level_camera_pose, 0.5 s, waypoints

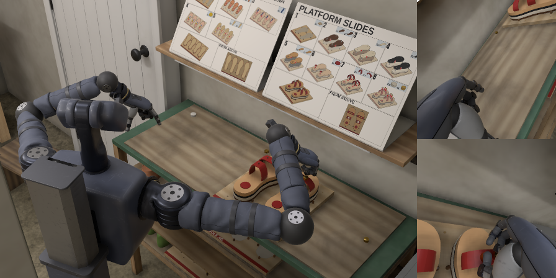R 292 1095 1283, 0 100 0, 96 0 29, 4, tips 17 34 102, 18 63 108, 6 44 74, -10 40 66, -22 39 60. L -252 1070 1544, 0 100 0, -96 0 -29, 72, tips 15 12 123, 15 -105 123, 6 -43 74, -10 -41 66, -22 -39 60. Base. Camera 1991, -1 59 81, 100 1 0
R573774571500600500596500529004t500500500i500500500m500500500r500500500l500500500 L437767636500600500404500471072t500500500i500500500m500500500r500500500l500500500 B500500500

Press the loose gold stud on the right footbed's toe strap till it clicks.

R574772571500600500596500528010t503495508 L438768636500600500404500471072m500500499l501500500
